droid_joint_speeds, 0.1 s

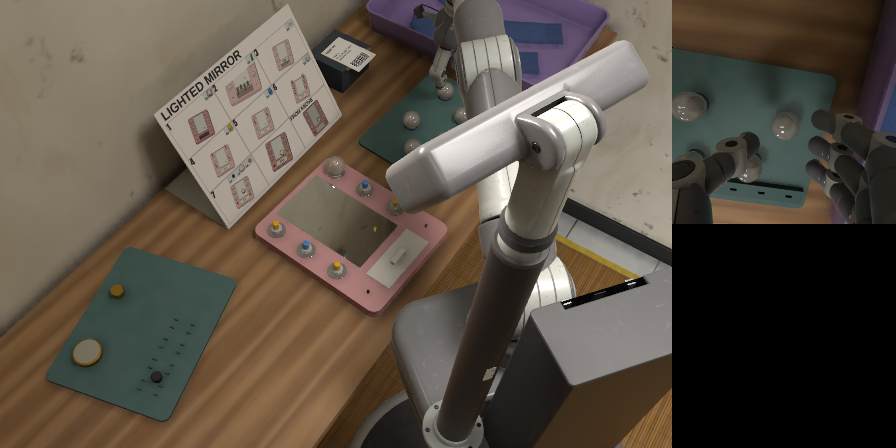R joints 12 68 -14 40 -12 87 4, 786 -222 93, 0 0 -100, 63 -78 0, 51, tips 0 -38 175, 30 36 178, 0 36 178, -30 36 178. Torso joints 735. Base. Camera -357 430 1270, 55 -18 -81, -31 -95 0

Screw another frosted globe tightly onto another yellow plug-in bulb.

[0.01, 0.12, 0.03, 0.04, 0.07, -0.21, 0.07, 0.66, 0.000, 0.000, 0.000, 0.000, 0.000, 0.000, 0.000, 0.000, 0.000, 0.000, 0.000, 0.000, 0.000, 0.000, 0.000, 0.00]
